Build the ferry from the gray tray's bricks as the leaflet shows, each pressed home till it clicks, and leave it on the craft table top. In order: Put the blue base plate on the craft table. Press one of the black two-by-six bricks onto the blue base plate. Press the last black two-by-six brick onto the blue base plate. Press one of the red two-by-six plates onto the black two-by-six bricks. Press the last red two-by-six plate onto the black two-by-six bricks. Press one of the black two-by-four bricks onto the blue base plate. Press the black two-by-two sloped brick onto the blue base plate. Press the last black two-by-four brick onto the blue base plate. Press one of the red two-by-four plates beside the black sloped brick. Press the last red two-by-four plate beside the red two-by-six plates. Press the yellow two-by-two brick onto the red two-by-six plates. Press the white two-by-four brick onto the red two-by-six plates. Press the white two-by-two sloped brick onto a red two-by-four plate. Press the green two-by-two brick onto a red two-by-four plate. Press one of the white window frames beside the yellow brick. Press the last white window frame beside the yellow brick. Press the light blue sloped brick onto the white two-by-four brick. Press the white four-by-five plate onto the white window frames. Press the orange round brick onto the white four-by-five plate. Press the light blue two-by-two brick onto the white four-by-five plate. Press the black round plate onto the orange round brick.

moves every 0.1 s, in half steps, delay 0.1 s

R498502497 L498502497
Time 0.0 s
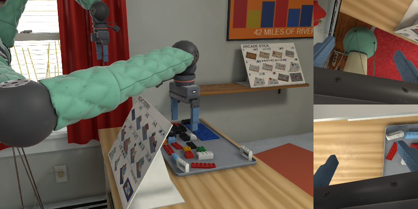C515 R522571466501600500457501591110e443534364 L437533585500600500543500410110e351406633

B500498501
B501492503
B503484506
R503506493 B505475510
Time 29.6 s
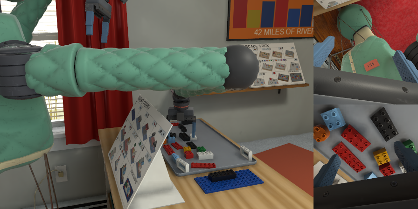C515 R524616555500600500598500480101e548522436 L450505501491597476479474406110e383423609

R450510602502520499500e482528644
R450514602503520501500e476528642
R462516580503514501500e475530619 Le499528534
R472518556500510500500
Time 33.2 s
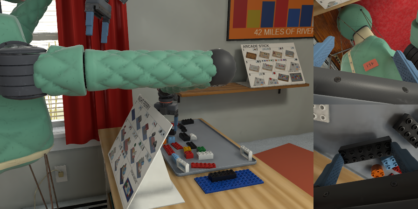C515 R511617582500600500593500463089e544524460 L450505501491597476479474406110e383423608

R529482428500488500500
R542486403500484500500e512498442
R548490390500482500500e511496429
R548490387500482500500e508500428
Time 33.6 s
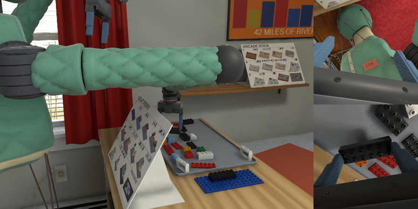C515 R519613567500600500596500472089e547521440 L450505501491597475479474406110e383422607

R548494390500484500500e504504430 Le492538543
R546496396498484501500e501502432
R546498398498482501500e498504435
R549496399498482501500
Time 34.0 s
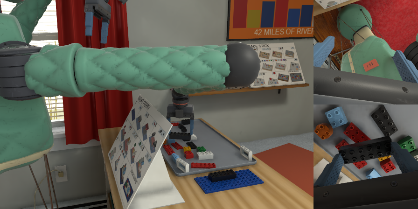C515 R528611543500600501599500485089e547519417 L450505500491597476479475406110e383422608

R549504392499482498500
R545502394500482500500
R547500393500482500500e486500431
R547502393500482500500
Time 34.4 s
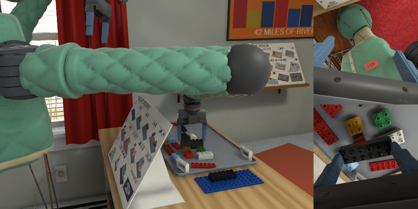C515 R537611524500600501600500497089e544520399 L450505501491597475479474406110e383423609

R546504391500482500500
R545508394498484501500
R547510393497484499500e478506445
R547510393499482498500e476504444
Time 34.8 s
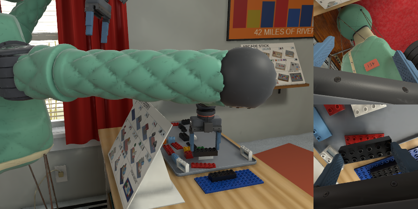C515 R548612499500600500599500511089e535521372 L450505501491597476479474406110e382423609

R549510392500482500500e474502445
R543514398500484500500
R536518417500486500500
R525522443500490500500
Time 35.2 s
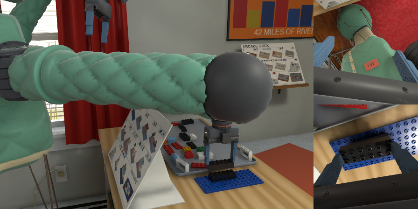C515 R558614477500600500597500524089e526522355 L450505501491597476479474406110e382423609

R511514473
R503506491
R501502497
hold
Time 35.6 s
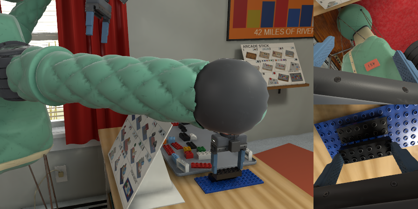C515 R560616473500600500596500527089e525523353 L450505501491597476479474406110e382423609

hold
hold
hold
R499502496
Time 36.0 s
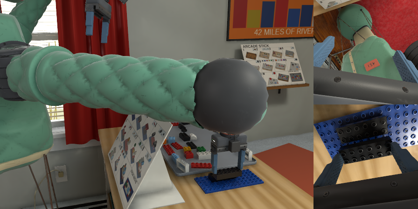C515 R560616472500600500596500527089e525523353 L450505501491597476479474406110e382423609

hold
hold
R498500497
hold
R501504497
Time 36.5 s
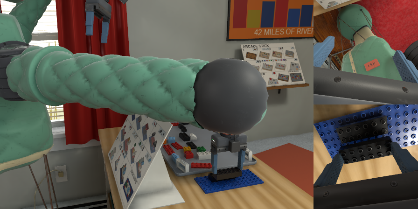C515 R560616472500600500596500527089e525523353 L450505501491597476479474406110e382423609

R501510497
R501518497
R501526497
R501526497
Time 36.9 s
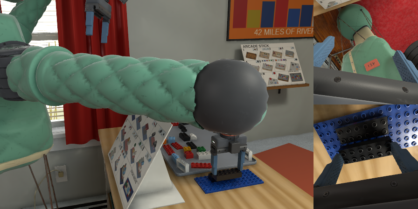C515 R560619472500600500596500527089e525524354 L450505501491597476479474406110e382423609

R499518498
R499512498
R499508498
R501510497
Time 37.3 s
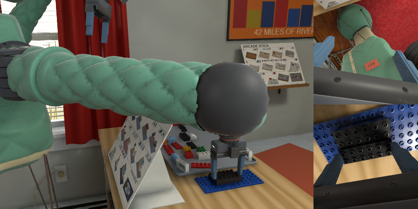C515 R560622473500600500596500527089e526525354 L450505501491597476479474406110e382423609

R501516497
R499522496
R499532496
R499538496e525504541 Le500526526
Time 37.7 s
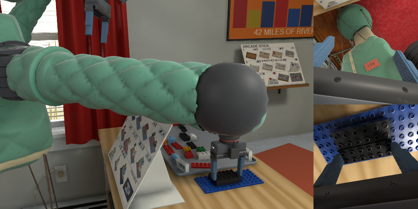C515 R560623473500600500596500527089e526525355 L450505501491597476479474406110e383423609

hold
R499522496
R499508496
R499500496
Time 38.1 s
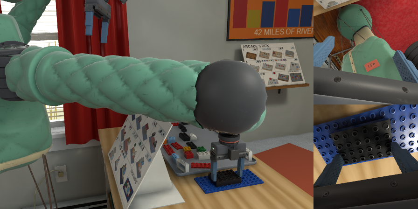C515 R560623473500600500596500527089e526525355 L450505501491597476479474406110e383424609

R499498496
hold
hold
hold
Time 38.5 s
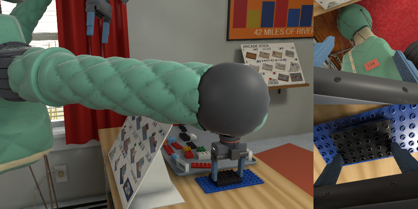C515 R561623473500600500596500527089e526525355 L450505501491597476479474406110e382423609

hold
hold
R501502497500500500510
R501502497500500500509
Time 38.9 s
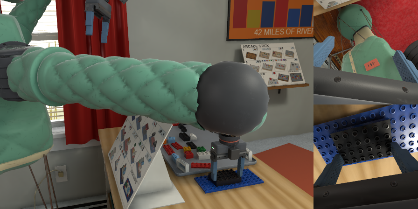C515 R561623473500600500596500527089e526524355 L450505501491597476479474406110e382423609

hold
hold
R498496497
R498486497
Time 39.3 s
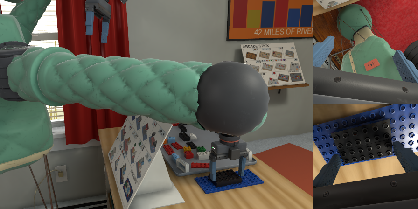C515 R561623473500600500596500527098e526524355 L450505501491597476479474406110e382423609

R495478503500496500500
R484476520500486500500
R468478542500472500503
R451480571500454500500e550488587
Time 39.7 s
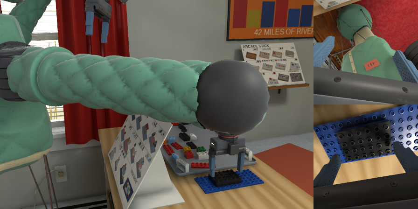C515 R558618476500600500594500534098e528523357 L450505501491597476479474406110e382423609

R440486587500442500500e557484606
R433492594500438500500
R432496593500438500500
R433498592500438500500e552498626
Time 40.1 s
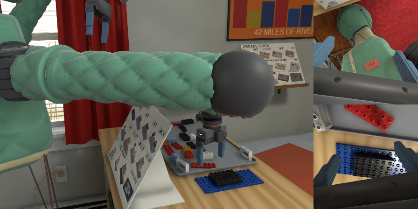C515 R546615495500600500573500569101e536521374 L450505501491597476479474406110e382423609

R433500592502438499500e548496631
R433502592503440501500e543496635
R433502594501438502500
R436506592500440500500
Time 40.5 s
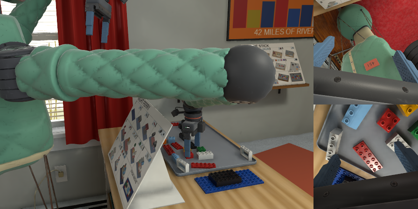C515 R531615515500600500535500594101e543519395 L450505501491597476479474406110e382423609

R434510593500438500500e527508647
R434514593500438500500e521506649
R443520580500448500500e513510637
R456524560503460501500 Le500530533
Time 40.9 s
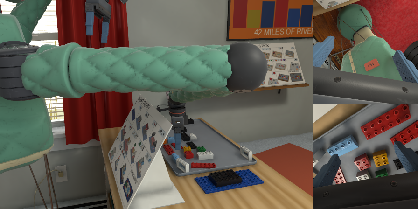C515 R518617535500600499490501600101e547520419 L450505501491597476479474406110e383422609

R474522534503476501500
R488512510
R497502499500498500500
R499502496
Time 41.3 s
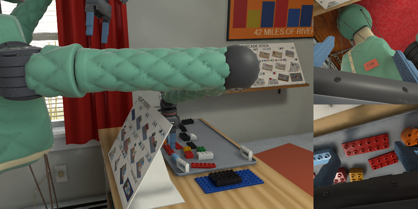C515 R513620542500600500475500597101e548522425 L450505501491597476479474406110e383423608

hold
R501508497
R501524497
R499532496500498500500
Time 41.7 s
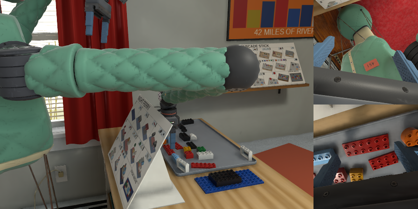C515 R513621542500600500475500597101e548523426 L450505501491597476479474406110e383423609

R499528496
R499518496
R498512497
R499506498502500499460
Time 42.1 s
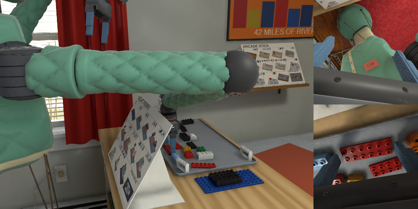C515 R513627542500600500475500597101e548525426 L450505501491597476479474406110e383423609

R499502498502500499460
R501502497500500500460
R501502497500500500460
R501502497500500500490
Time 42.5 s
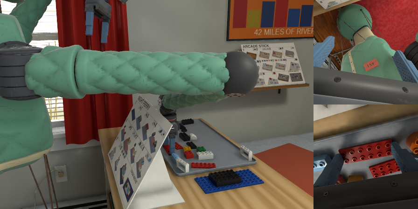C515 R513627542500600500474500597089e548525426 L450505501491597476479474406110e383423609

R499502496500500500490
R499498496500500500490
R499490498e500496536
R499478498
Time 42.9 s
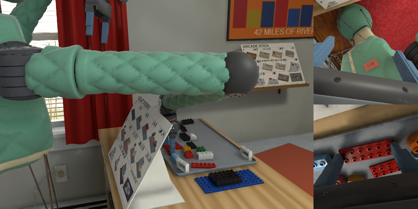C515 R513626542500600500474500597089e548525426 L450505501491597476479474406110e383423609

R499466498
R504462488500506500500
R516464473500516500500
R532470450500528500500
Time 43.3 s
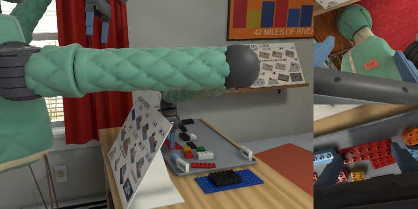C515 R514618540500600500480500598089e548520422 L450505501491597476479474406110e383423609

R549474425500544500500
R563480406500558500500e492494422
R564492401500562500500e488496424
R565498402500562500500
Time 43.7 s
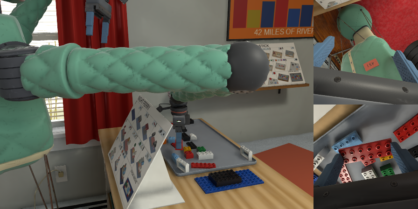C515 R526614522500600501518499598089e545519400 L450505501491597476479474406110e383423609

R565502402498560501500
R565502402498560501500
R565502402500560500500e478508438
R567502401500562500500e478502445
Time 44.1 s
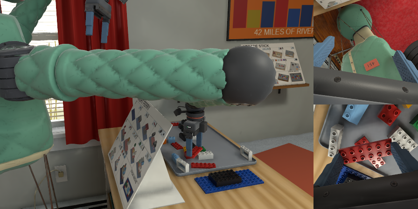C515 R540614502500600500559500581089e538520378 L450505501491597476479474406110e382424609

R565502402500562500500e478502448
R567504401499562498500
R565516402499560498500
R558522414500552500500
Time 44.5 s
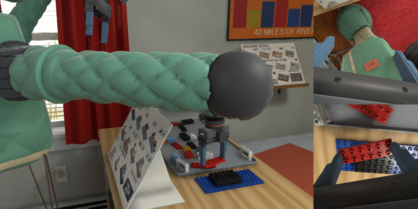C515 R554615481500600500589500546089e529522359 L450505501491597476479474406110e382423609

R542526437500538500500
R524522460499524498500
R510512482499512498500
hold
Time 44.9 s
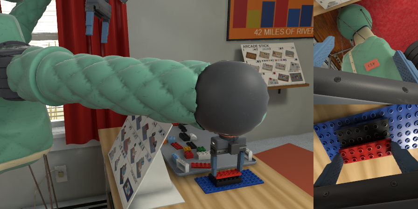C515 R560619472500600500596500527089e525524354 L450505501491597476479474406110e382423609

hold
hold
R501506497
R501510497500498500500
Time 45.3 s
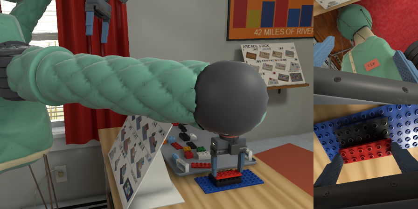C515 R560619472500600500596500527089e525524354 L450505501491597476479474406110e382423609

R501512497
R501512497
R501514497e525498538
R499520498e526498540
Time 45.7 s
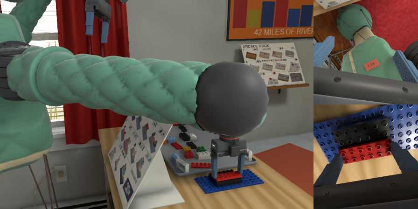C515 R561620472500600500596500527089e526524354 L450505501491597476479474406110e382423609

R499530498
R499538498
R501540497501500502500
R501536497
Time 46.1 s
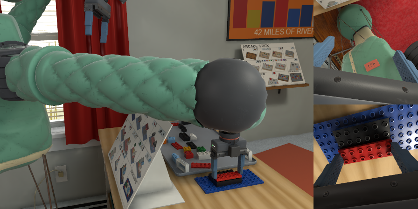C515 R561621472500600500596500527089e526524355 L450505501491597476479474406110e383424609

R501522497
R501510497
R501506497
R498506497
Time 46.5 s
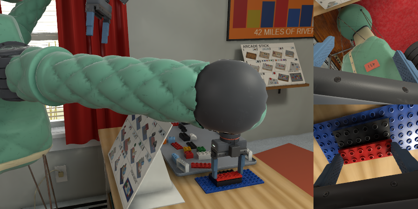C515 R561621473500600500596500527089e526524355 L451505501491597476479474406110e383424609

hold
hold
R495504496
R498502497
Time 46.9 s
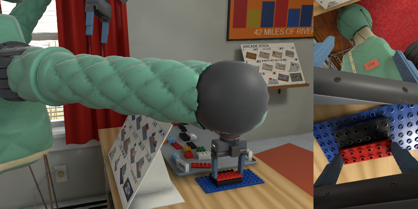C515 R561621473500600500596500527089e526524355 L450505501491597476479474406110e382424609

R499502498
hold
R499502498
R499504498
R499512498
R501520497
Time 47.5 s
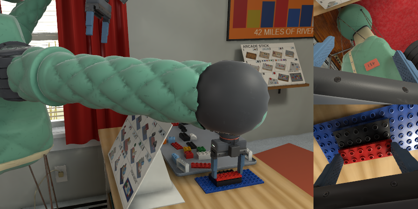C515 R561621473500600500596500527089e526524355 L450505501491597476479474406110e382424609

R499528496
R499538496
R499538496
R499532496
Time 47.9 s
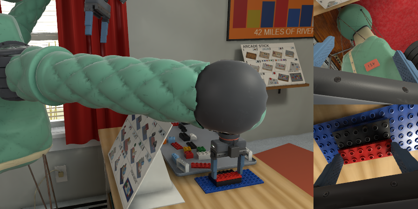C515 R561622473500600500596500527089e527524356 L450505501491597476479474406110e383424609

R499518496
R499504496
R499502496
hold
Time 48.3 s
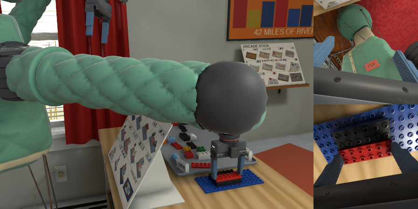C515 R561622473500600500596500527089e526525355 L451505501491597476479474406110e383424609

hold
hold
hold
R501500497500500500510
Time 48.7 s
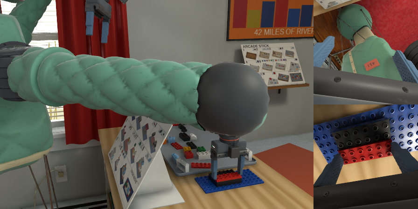C515 R561622473500600500596500527089e526525355 L450505501491597476479474406110e382424609

R501500497500500500509
hold
hold
R498498497
